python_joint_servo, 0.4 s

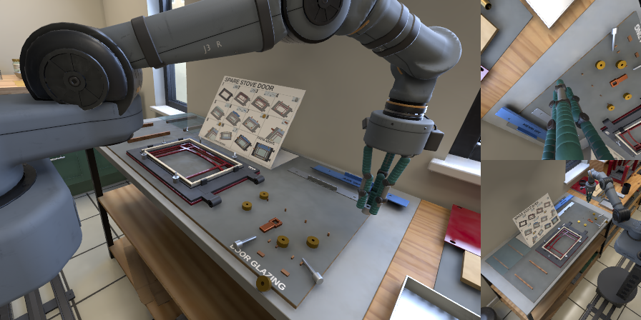R joints -3 35 63 48 -24 82 35, 641 -258 98, -1 0 -100, -100 1 1, 16. Torso joints 787. Base. Camera 125 -335 385, 67 61 -43, 70 -72 7
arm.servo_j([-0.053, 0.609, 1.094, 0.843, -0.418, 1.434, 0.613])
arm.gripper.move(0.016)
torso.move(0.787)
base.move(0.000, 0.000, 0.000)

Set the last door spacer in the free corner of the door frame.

arm.servo_j([0.009, 0.529, 1.133, 0.763, -0.427, 1.476, 0.613])
arm.gripper.move(0.000)
